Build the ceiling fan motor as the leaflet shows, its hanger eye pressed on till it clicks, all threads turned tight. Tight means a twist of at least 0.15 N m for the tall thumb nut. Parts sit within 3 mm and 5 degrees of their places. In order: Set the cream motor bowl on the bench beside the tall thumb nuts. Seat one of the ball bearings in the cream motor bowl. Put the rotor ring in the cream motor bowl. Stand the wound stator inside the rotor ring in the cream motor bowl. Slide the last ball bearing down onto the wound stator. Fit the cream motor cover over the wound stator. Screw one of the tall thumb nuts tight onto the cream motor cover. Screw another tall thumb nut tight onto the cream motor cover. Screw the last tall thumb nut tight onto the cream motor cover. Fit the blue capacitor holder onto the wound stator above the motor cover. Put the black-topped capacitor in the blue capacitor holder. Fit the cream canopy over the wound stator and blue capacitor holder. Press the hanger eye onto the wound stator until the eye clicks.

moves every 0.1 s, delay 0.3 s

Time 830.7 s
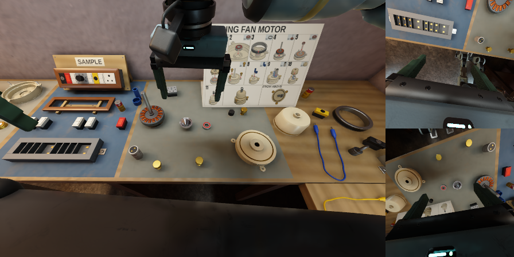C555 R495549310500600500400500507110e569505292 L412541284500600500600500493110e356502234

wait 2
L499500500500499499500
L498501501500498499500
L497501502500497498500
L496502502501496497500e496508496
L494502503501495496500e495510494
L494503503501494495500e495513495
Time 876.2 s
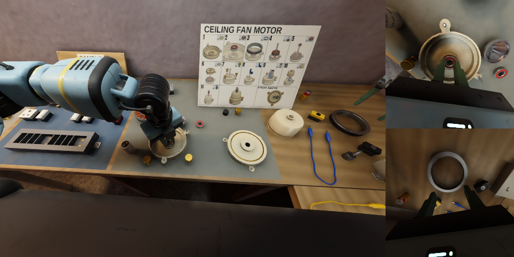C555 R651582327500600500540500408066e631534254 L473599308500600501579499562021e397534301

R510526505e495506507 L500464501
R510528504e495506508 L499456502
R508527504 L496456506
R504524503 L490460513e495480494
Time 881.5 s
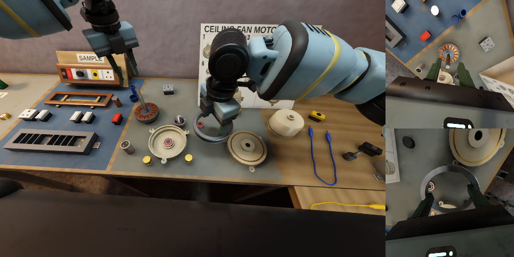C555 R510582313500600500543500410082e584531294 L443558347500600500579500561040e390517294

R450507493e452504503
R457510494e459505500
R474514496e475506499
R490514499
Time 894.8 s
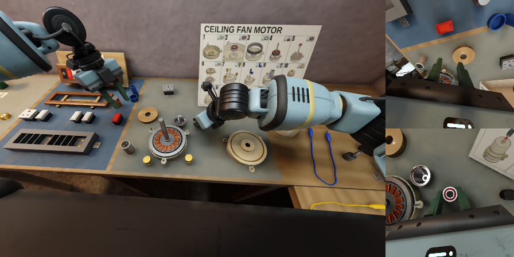C555 R503599331468586539577500564033e594546289 L433577334522597486553500585036e372530283

R479459478500487500500
R474461472500484500500e488476505
R471462469500483500500
R470464468500482500500
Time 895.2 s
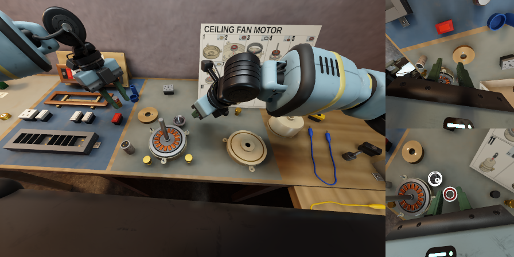C555 R500581327466586537573500568033e594537290 L433577334522597486553500585036e372530283

R471469468499482500500
R474478470499483500500
R481493479500488500500
R490507489500494500500
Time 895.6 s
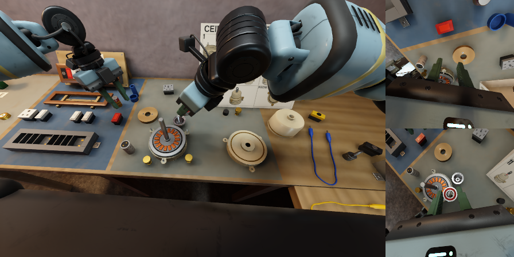C555 R488564315458586527554500584033e587527292 L433576334522597486553500585036e373529283

hold
R499503500
hold
R500501500
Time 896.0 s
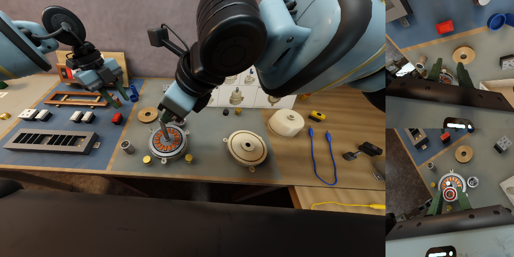C555 R480560306454587519538500592033e581525294 L433576334522597486553500585036e373529283

R499501500
R493501503
R486502505
R483506506
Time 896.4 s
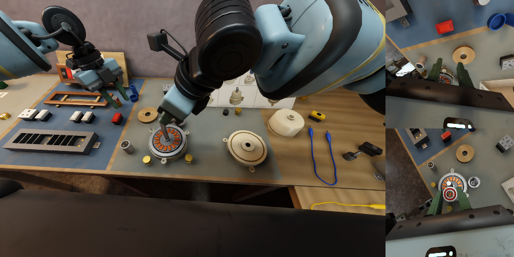C555 R480561306454587519538500593033e581526294 L433576334522597486553500585036e373529283

R485509506
R492509504
R497508501
R500508500
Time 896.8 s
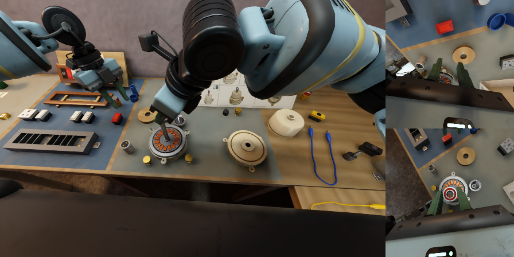C555 R475562307454587519538500593033e576526296 L433576334522597486553500585036e373529283

R500509500
R500511500e502502500
R501513500
R501514500
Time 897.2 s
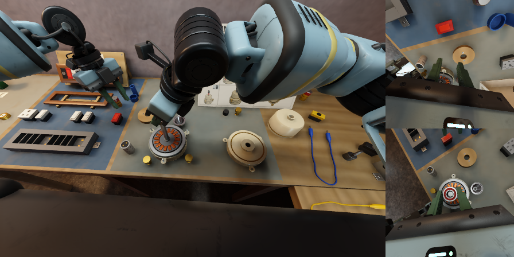C555 R473566308454587519538500593033e574528297 L433576334522597486553500585036e372529283

R500516500
R500515500
hold
hold
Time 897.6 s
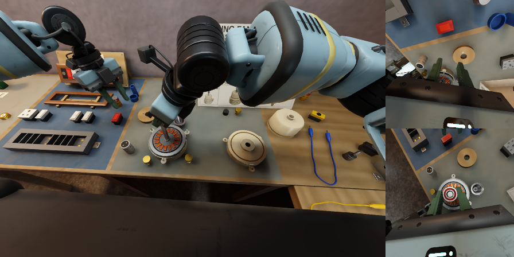C555 R473567309453586520538500592033e575529297 L433576334522597486553500585036e372529283

hold
R501505500
R501501500
R500500500
R500500500500500499510
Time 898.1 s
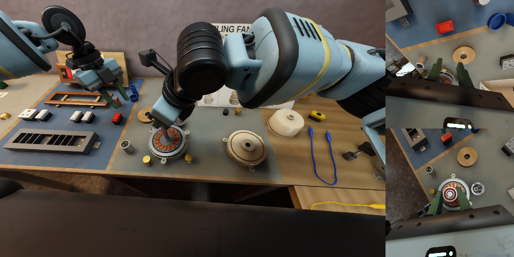C555 R473569309453586520538500592033e575530297 L433576334522597486553500585036e372529283

R500500500500500500509
hold
L500500500
R500499500
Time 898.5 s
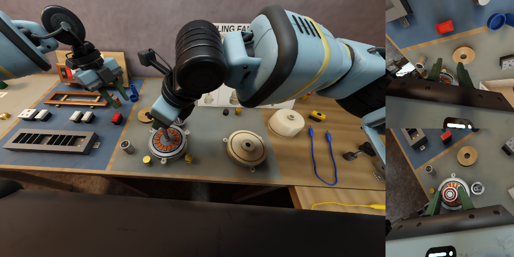C555 R473569308454587519538500592043e575529297 L433576334522597486553500585036e372529283

R500495500
R500489500
R499487500
R498487500
R499492500
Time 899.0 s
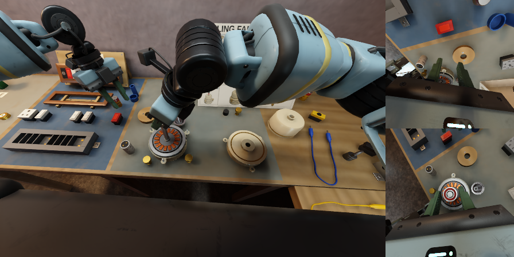C555 R473568308454587519538500593042e575529296 L433576334522597486553500585036e372529283

hold
hold
R500500500500500500479
hold
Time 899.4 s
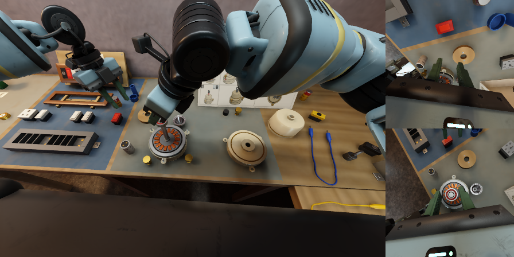C555 R472563308454587519538500592042e574526296 L433576334522597486553500585036e373529283

hold
hold
R500501500
R500506500
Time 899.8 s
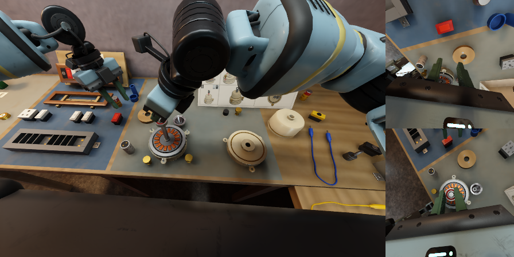C555 R472563308454587519538500592021e574526296 L433576334522597486553500585036e372529283

R500511500
R500514501
R500515501
R500517500
R500525500
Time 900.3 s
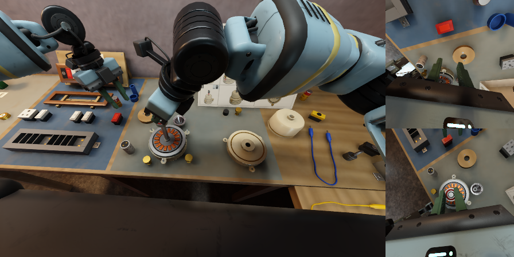C555 R472565308454587519538500593021e574528296 L433576334522597486553500585036e372529283

R500532501
R500537501
R500539500e500517500
R500539500
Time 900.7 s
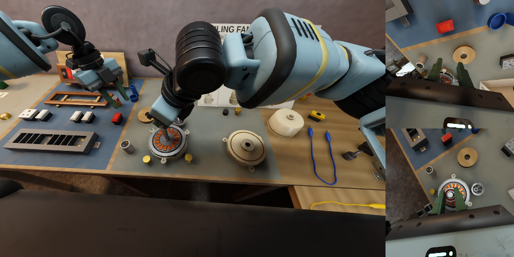C555 R472569309453586520538500592021e574531297 L433576334522597486553500585036e372529283

R500538501
R499538501
R499532501
R499525501
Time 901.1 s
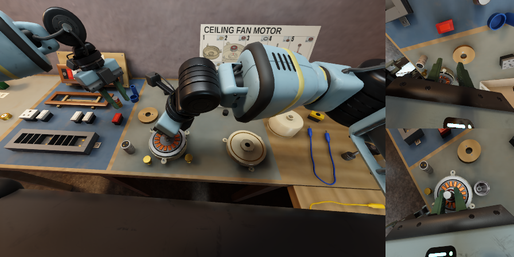C555 R472581309453586520538500593021e575537297 L433577334522597487553500585036e372530283

R500518501
hold
hold
hold
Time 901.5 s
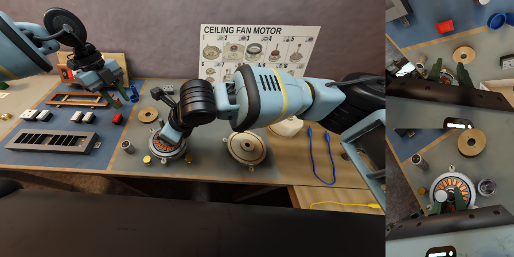C555 R472590309452586520538500593021e575542297 L433577334522597486553500585036e372530283

R500508500
R503498499 L501501502500500500524
R509483497 L508500502
R517466494 L519500502499500499500
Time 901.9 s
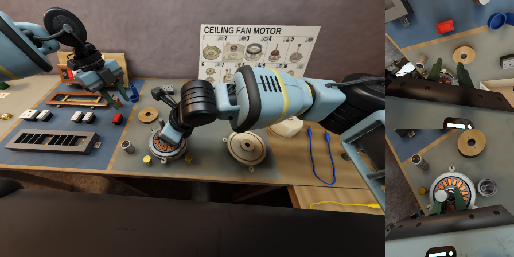C555 R472590309452586520538500593021e575542297 L433577334522597486553500585036e372530283

R520457492 L534500502499500498500
R521458494500501499500 L545502504498500497500
R530471502499507498500e525477491 L551503505498500497500
R542486510498513497500 L554503504498500497500
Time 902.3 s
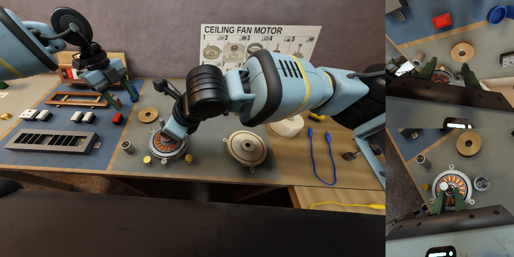C555 R477580307453586519538500592021e578538296 L439577335523596485553500585060e375530285

R549496514498517497500 L557502500498500496500
R551501514498518496500 L557502497498500496500e532501518
R551504513497518496500 L555502495499500496500e532499516
R552505513497518496500 L554501492499500496500
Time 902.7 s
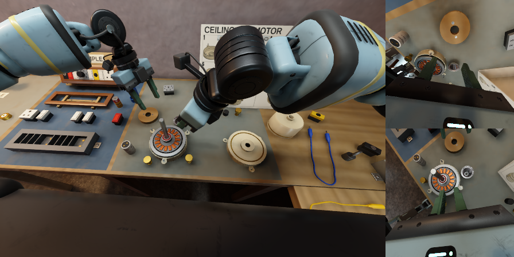C555 R492570308459588523550500587021e589529292 L461578337527595483553501585060e387531294

R552505514497519497500 L555501488498500496500
R552506514497519497500e530501478 L554502485498500497500
R552506513496518497500e526499478 L553502482498500497500
R552506513496518497500e524500478 L551502479498500496500
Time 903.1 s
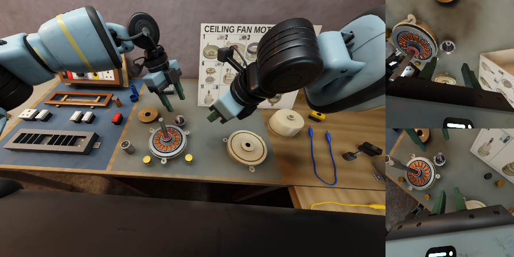C555 R514570314471591530571500570021e603528284 L485578333532593480553500585060e401531302

R551506513496518497500e523501478 L550502476498500496500
R551505513497519498500 L549501473498500496500
R552505512496519498500 L548501471
R552506512496518498500 L546502470499500497500
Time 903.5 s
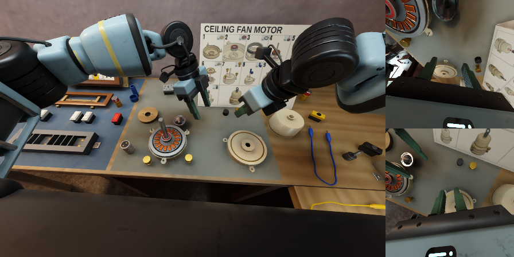C555 R536573319483594531588501548021e615528274 L507579325536590477553500585060e416532306

R549505512496517499500 L544501471499500496500e531498501
R544505510496516499500 L539501474498499497500e529500500
R533503507497512499500 L529500480498499498500e522501499
R522502505498508499500 L519500487499500498500
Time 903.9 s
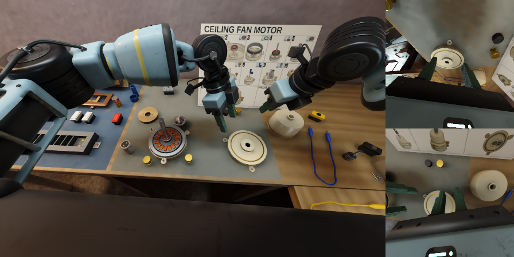C555 R558575324493595529597500523021e624530265 L527580313540588475553500585060e429533307

R510501503 L509500494
hold
hold
hold
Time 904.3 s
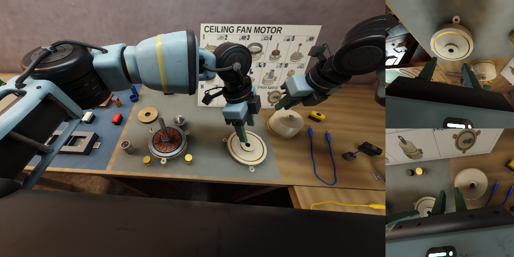C555 R571577327498597525600500507021e627531260 L538580305542587474553500585060e439533307

hold
hold
R499500500
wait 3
L503506499
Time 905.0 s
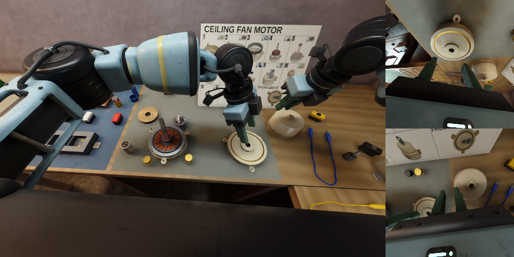C555 R571577327498597526600500507021e627531260 L539580305542587473553500585060e440534307

L507513497
R500500501 L511521494
L512525493
L509525494
L505521498
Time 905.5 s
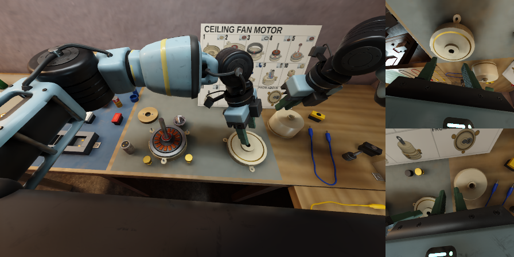C555 R571577327498597526600500507021e627531260 L540583304542587473553500585060e441535307

L502516499
L501511499
L500506500
hold
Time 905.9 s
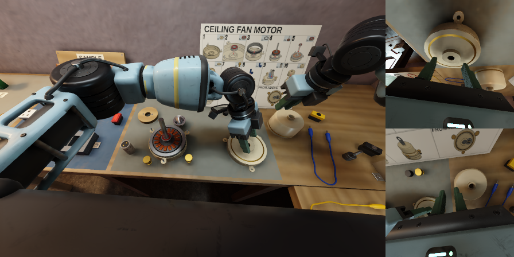C555 R571577327498597526600500507021e627531260 L544593302542587473553500585060e445540306

hold
L500500500500500500460
L500500500500500500460
L500500500500500500460
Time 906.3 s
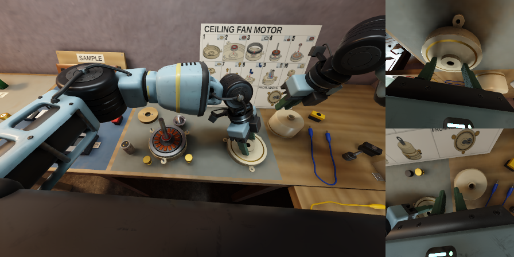C555 R571577327498597526600500507021e627531260 L544596302542587473553500585060e445542306

L500500500500500500460
L500500500500500500490
L500500500500500500490
L500500500500500500490
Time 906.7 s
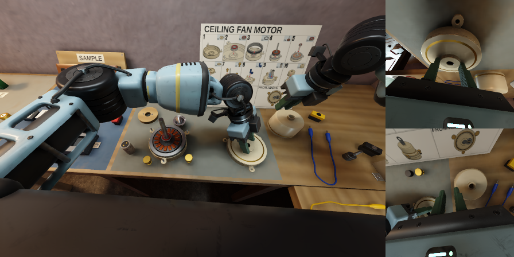C555 R571577327498597526600500507021e627531260 L544596302542587474553500585045e445542306

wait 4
R500492500
R500485499500501500500 L500498500
R500479499500503500500 L500492500
R500478500499507500500 L500482500
R501479499497512500500e494487506 L500470500e500493501
R501482499496516500500e493486508 L499461500e498477501
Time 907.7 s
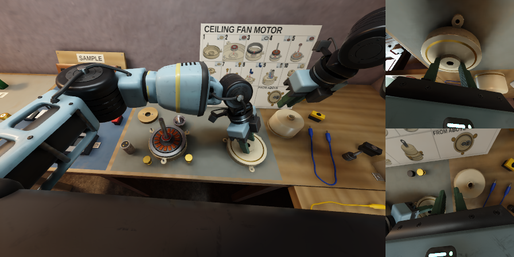C555 R571573327498597526600500506021e627530260 L544595302542587473553500585045e445542306

R501483499495518500500 L491457501
R500483499495518501500 L482457502500501500500
R500483498496518501500 L473463502
R500483498496518501500 L467466503500502500500
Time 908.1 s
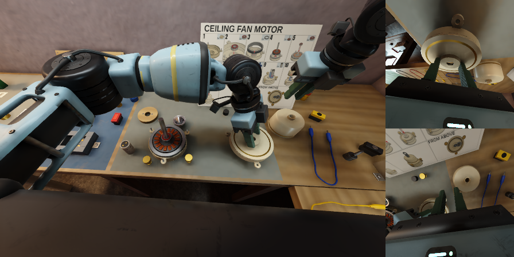C555 R571563327503598521599500487021e625525262 L543582302542587474553500585045e444536306

R500485499497516501500 L461469503500502500500
R500489499497513501500 L458469503500502500500
R500494499498507501500 L456471503499502500500
L455474503499503500500e462491495
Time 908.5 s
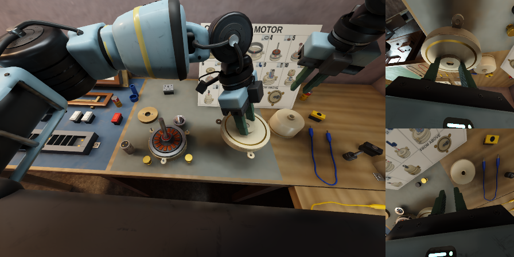C555 R572556326506599514592500461021e622521266 L531566303542587473555500584045e434527307

L453479504500503500500e459492491
L451483504500503500500
R500500500 L449489504
L448494504499503500500
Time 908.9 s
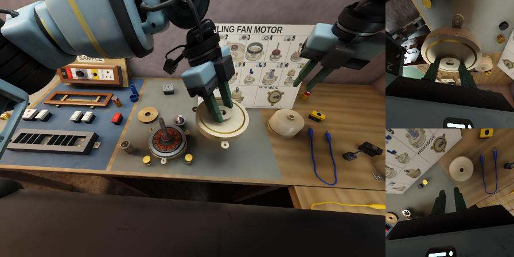C555 R572554326506599511588500453021e620520267 L512555304541587471558500582045e418523305

L448500503499503500500
L450505503500503501500e462506483
L458513503500502501500
L469520502500502500500
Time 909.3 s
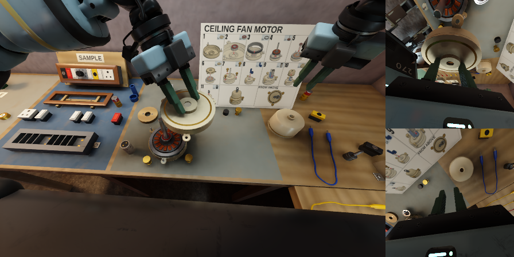C555 R572554326506599512588500453021e620520267 L490550306540586469561500579045e400523300

L483522501
L494517501
L500509500
hold
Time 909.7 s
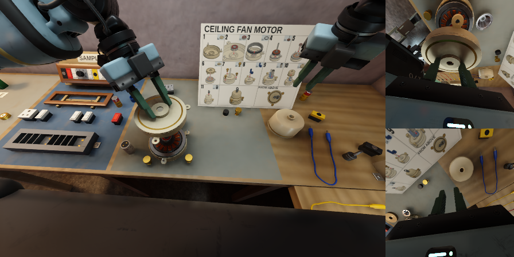C555 R572554326506599512588500453021e620520267 L474557307539587469563500577045e386528294

hold
hold
L500505499
L500509498500499500500
L500510499
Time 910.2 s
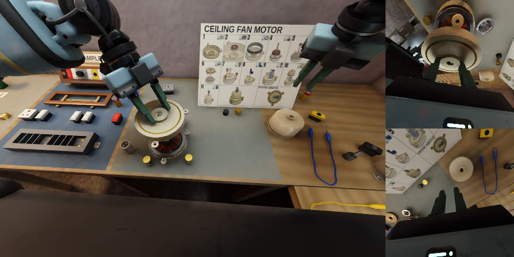C555 R572554326506599511588500453021e620520267 L474561307539587469563500577045e385530293

L500508500
L500507500
L500507499
L500507500
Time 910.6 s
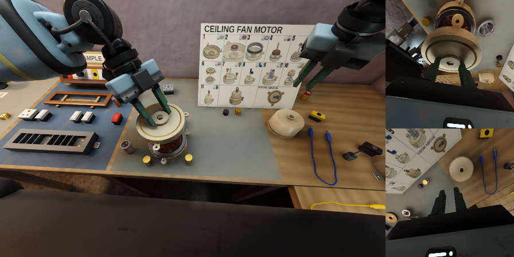C555 R572554326506599511588500453021e620520267 L474564307539587469563500578045e384532292

L500506500
L500503500
hold
hold
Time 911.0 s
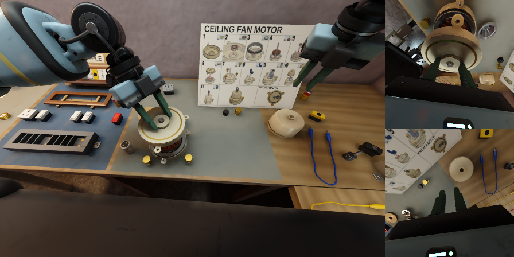C555 R572554326506599511588500453021e620520267 L474568306539587469563500578045e384534292

L500507500
L500516500e498505499
L499523500e499507499
L499524500
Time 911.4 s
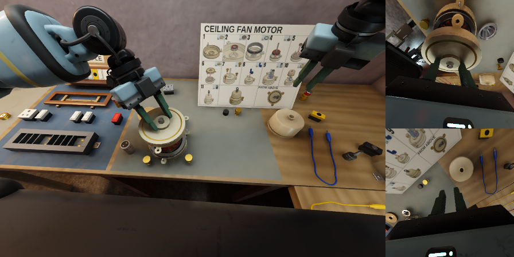C555 R572554326506599511588500453021e620520267 L474568306539587469563500578045e384534292

L500523499
L500521499
L500515500
L500510500
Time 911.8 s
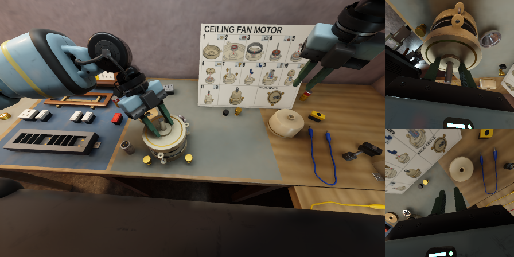C555 R572554326506599512588500453021e620520267 L474578306539587469563500578045e383537292

L499508500
L499507500
L499505500
hold
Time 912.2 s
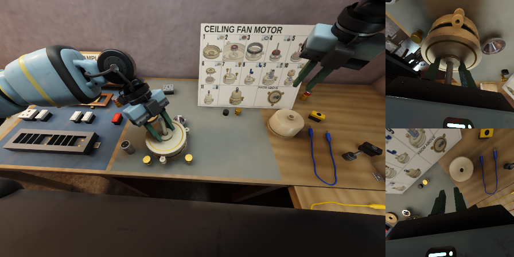C555 R572554326506599511588500453021e620520267 L474584307539587469563500578045e383541292

hold
hold
L500502499
L500504499
L500506499
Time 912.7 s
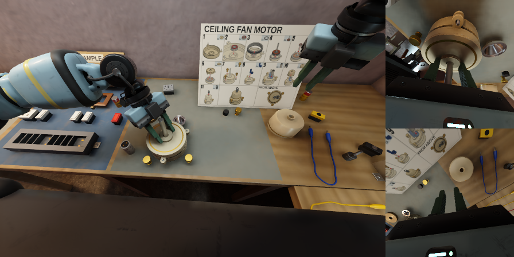C555 R572554326506599511588500453021e620520267 L474586307539587469563500578045e383542291

L500506499
hold
hold
hold
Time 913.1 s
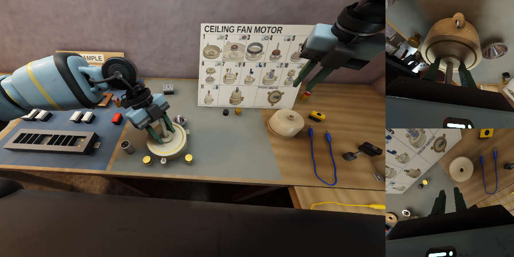C555 R572554326506599511588500453021e620520267 L474588307539587469563500578045e383543291

L499502499
L500501499500500500513
hold
hold
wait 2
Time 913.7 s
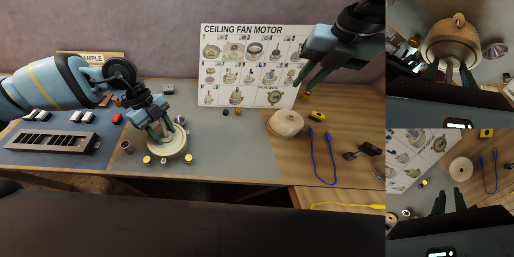C555 R572554326506599511588500453021e620520267 L474588306539587469563500578056e383543291

hold
R495505502500503500519 L497492502
R488510505499506501500 L494483505
R479517509498510501500 L491471509e497484499
R473523512497513502500 L487464510e496480498
R468528514497516502500 L479462511500498501500
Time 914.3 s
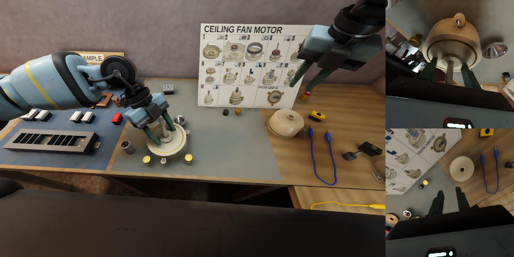C555 R570556327506599511587500451036e620520268 L473586307539587469563500578058e382543291

R466529515497517503500e475507524 L471467511501497503500
R464530515497517503500e475509523 L461478510503495504500
R465529515497517503500e474510521 L454489508504494505500
R467529513497515503500e474511519 L448496507503493506500
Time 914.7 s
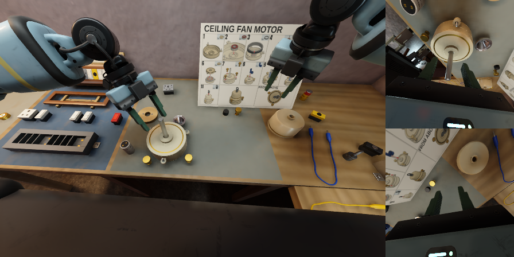C555 R558566332505600506575500434040e612522276 L466571311539587470561500579058e380535290

R470523513499514503500e476509516 L446496507504492507500
R478518510500511502500e483510511 L445499507504491507500
R486514506499507501500e490509506 L445502506503491507500
R493504503500503501500 L448499506503492507500
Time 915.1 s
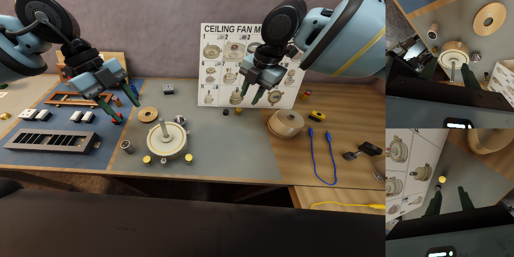C555 R544578338502600501557500418040e601527286 L446567315535591478554500584058e370532281

L453498505503493507500
L465500503502495505500
L477500503502497504500
L489501502
